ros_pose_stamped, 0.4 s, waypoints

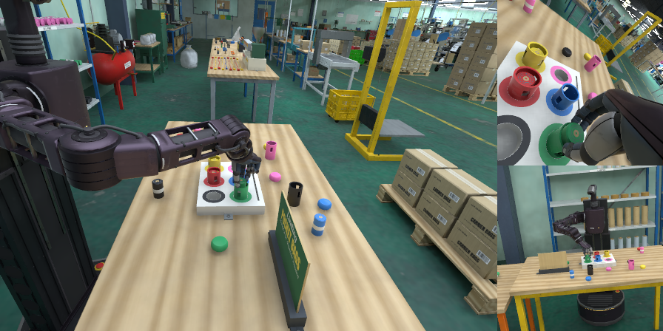R 584 -33 942, 0 0 -100, 34 94 0, 24, tips 14 19 105, 20 56 105, 5 55 105, -9 36 47, -18 36 43. Base. Camera 621 -672 1343, -3 88 -48, 100 7 7
pose: {position: {x: 0.5838, y: -0.0331, z: 0.9422}, orientation: {x: 0.175, y: 0.985, z: 0.000, w: 0.001}}
gripper: {position: 0.0239}
thumb: {thumb_x: 0.0137, thumb_y: 0.0192, thumb_z: 0.1048}
index: {index_x: 0.0203, index_y: 0.0561, index_z: 0.1054}
middle: {middle_x: 0.0054, middle_y: 0.0553, middle_z: 0.1054}
ring: {ring_x: -0.0089, ring_y: 0.0358, ring_z: 0.0469}
little: {little_x: -0.0184, little_y: 0.0355, little_z: 0.0428}
base: {forward: 0.0000, left: 0.0000, turn_left: 0.000}

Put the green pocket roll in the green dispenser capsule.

pose: {position: {x: 0.5823, y: -0.0470, z: 0.9584}, orientation: {x: 0.175, y: 0.985, z: 0.000, w: 0.000}}
gripper: {position: 0.0479}
thumb: {thumb_x: 0.0135, thumb_y: 0.0058, thumb_z: 0.1045}
index: {index_x: 0.0205, index_y: 0.0709, index_z: 0.1050}
middle: {middle_x: 0.0054, middle_y: 0.0732, middle_z: 0.1048}
ring: {ring_x: -0.0084, ring_y: 0.0342, ring_z: 0.0488}
little: {little_x: -0.0180, little_y: 0.0345, little_z: 0.0453}
